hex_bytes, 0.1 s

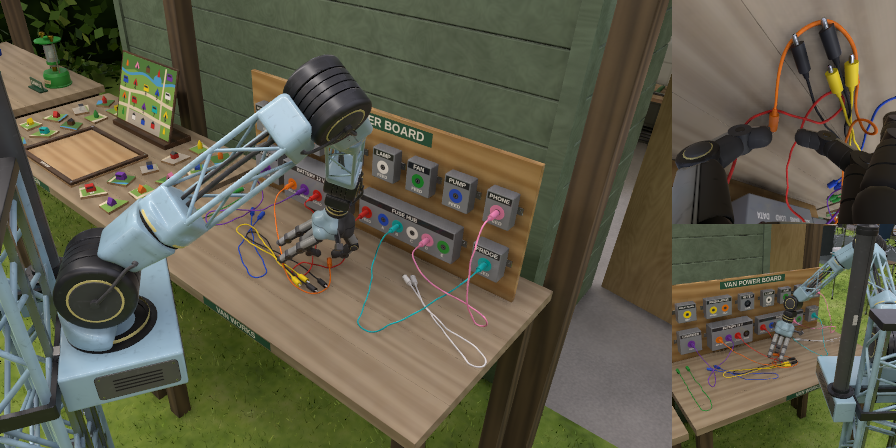R -21 946 1300, -16 96 22, -98 -14 -13, 27, tips 0 -27 158, 30 124 157, 0 24 160, -30 124 157. Base. Camera 985, 0 54 84, 100 -1 0

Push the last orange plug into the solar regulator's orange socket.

7FE7EE7F28087FD81BD27800800800800800800800800800800800800800800800
